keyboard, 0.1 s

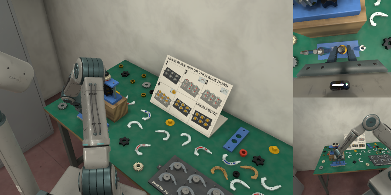R -294 1054 1099, 33 87 37, 74 0 -67, 29. Base. Camera 1971, -1 66 75, 100 1 0

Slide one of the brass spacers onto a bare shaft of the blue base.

> f13 x28
